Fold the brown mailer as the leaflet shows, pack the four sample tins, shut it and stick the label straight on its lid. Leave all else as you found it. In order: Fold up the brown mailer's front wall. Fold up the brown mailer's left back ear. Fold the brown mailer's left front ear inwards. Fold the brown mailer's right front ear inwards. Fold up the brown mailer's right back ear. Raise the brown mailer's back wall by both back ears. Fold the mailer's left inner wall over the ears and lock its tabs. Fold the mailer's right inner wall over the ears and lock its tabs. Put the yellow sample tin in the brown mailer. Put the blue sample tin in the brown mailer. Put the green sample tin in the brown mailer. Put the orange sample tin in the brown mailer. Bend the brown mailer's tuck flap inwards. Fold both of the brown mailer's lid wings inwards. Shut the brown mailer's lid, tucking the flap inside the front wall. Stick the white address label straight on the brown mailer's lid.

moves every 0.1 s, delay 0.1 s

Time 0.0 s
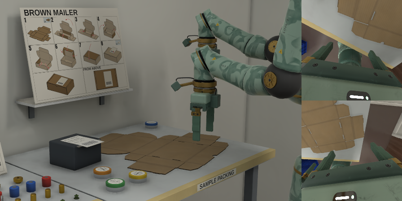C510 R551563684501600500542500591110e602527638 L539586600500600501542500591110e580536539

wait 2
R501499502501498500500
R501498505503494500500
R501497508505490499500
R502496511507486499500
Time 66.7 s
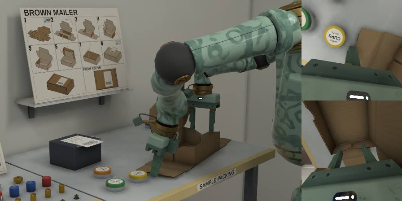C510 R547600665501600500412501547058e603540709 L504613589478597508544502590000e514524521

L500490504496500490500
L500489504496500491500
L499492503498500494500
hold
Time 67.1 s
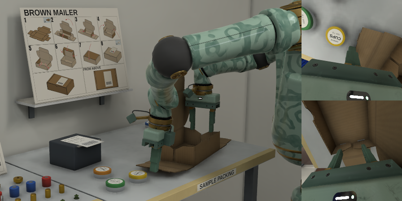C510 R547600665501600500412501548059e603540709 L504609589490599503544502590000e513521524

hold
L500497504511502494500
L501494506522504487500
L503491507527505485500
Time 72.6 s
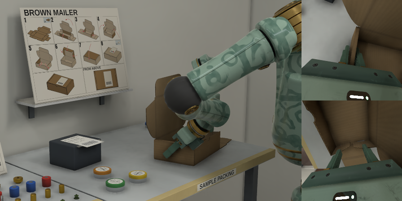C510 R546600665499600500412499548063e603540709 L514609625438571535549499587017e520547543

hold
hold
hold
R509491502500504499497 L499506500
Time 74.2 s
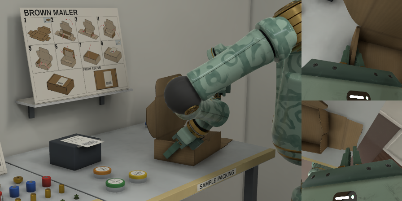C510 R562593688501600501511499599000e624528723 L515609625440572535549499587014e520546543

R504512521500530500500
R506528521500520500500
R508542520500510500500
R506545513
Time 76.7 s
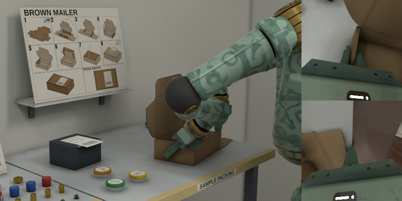C510 R566615699501600501547499589000e629536722 L515609625440572535549499587014e520546543

hold
hold
hold
R498500499
R497500497501499499500
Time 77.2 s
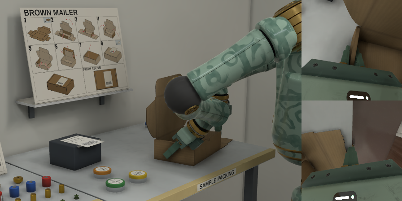C510 R566615699501600501547499588000e630536722 L515609625440572535549499587014e520546543

R496500496
R497501497
R497501497
R497500497
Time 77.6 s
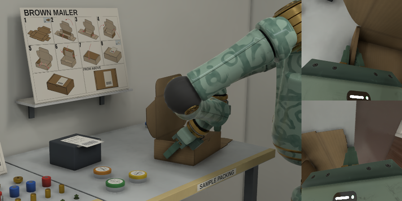C510 R565615698501600502546498589000e628537721 L515609625440572535549499587014e520546543

R498500498502500504500
R499499498505500510500
R500499497506500514500
R500499497507500515500
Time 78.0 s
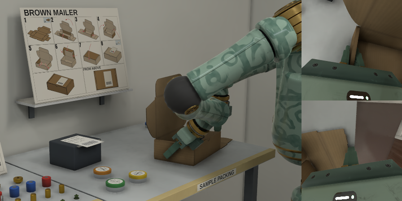C510 R565615697495600506546497589000e630537721 L515609625440572535549499587014e520546543

R500499497505501511500
R499499497502504505500
R498500497499506501500
R499500498499507500500
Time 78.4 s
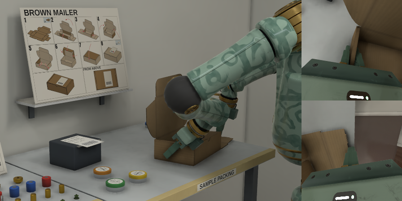C510 R565614697481597515549497587000e636538722 L515609625440572535550499587014e520546543

R499498499498505499500
R498495499496502495500
R497492498494500492500
R497489498493500491500
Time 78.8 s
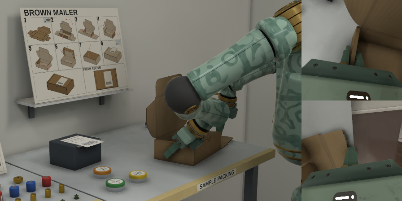C510 R565613697485598514555497583000e634537722 L515609625440572535549499587014e520546543

R497491498494500493500
R497495499
hold
hold
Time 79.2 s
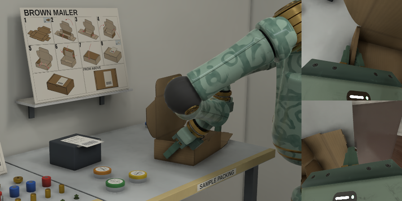C510 R565610697494600507555497584000e631535722 L514609625439572535549499587014e520547543

R498500499498500501500
R498497498488498506500
R497494496478496512500
R495491494473495516500
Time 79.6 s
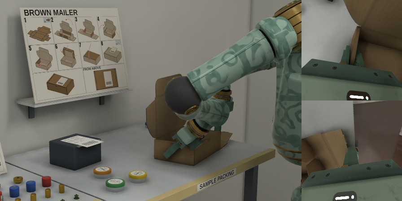C510 R565610696491600500554505584000e634535723 L514609625440572535549499587014e520547543

R494488492474494516500
R493486491478496514500
R492485489483498511500
R490485486487499508500
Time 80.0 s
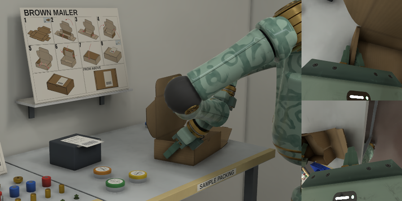C510 R563605694472589464543546578000e646532724 L514609625440572535549499587014e520546543

R489485484491499506510
R488483481495502503507
R488483479499505501522
R487485479506506500500
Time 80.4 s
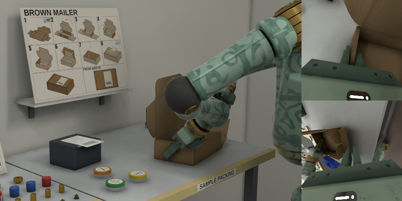C510 R559598687464580452538560570006e647532724 L514609625440572535549499587014e520546543

R488488480512506500523
R487491480515506502500
R487494480514506504516
R487497479512506506500
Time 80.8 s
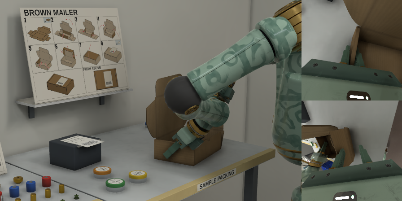C510 R554592678459585468544550575043e642532724 L514609625440572535549499587014e520546543

R487501480510506507500
R488506481507505507500
R489510483504504508500
R490515485503504508500
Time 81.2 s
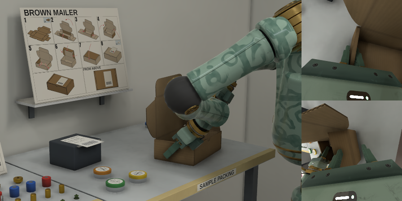C510 R549592670448584484546543578059e635539721 L514609625440572535549499587014e520546543

R492518488504504507492
R494519494508503504500e493519487
R495519500514503501495e488517486
R494518503522503499500e479521480
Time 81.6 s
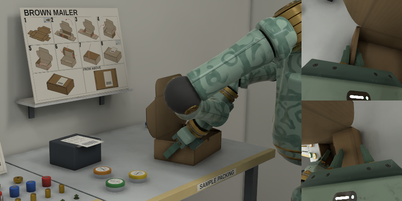C510 R546598665439579493546542578051e633548716 L514609625440572535549499587014e520546543

R492517506529504497490e473525474
R490518508529504498500e475524473
R489520510525502500496e482519476
R492516509516501501500e490510486
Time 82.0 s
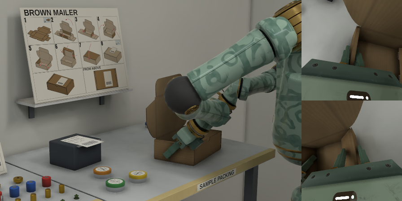C510 R543604666440576524550512586037e624557706 L514609625440572535549499587014e520547543

R495508507507501501492e496503495
R497502505
R497500504501500501474
R497499504
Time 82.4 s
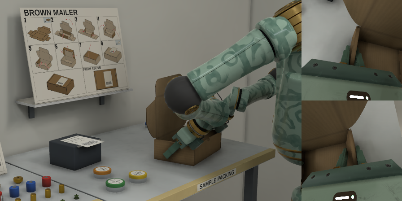C510 R540608668439571536551501586026e621560702 L514609625439572535549499587014e520546543

R498500504501500500500
hold
hold
R498502499
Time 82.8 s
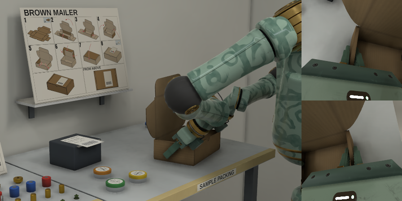C510 R540607670437569536550501586009e622559704 L514609625439572535549499587014e520546543

hold
R498502499500501500500
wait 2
R498502499500501500508
R498505499
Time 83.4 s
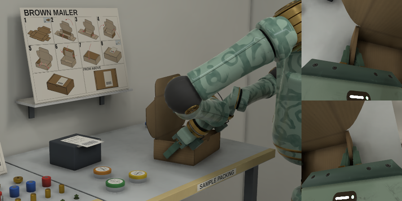C510 R540607670438569536550500587009e622559703 L514609625439572535549499587014e520546543

R498509500
R499512500499501500508
R499511500
R499510500500500499500
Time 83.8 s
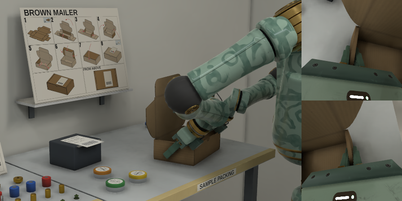C510 R540609670437569536551501586010e622560703 L514609625439572535549499587014e520546543

R499510500
R499510500
R499510500
hold
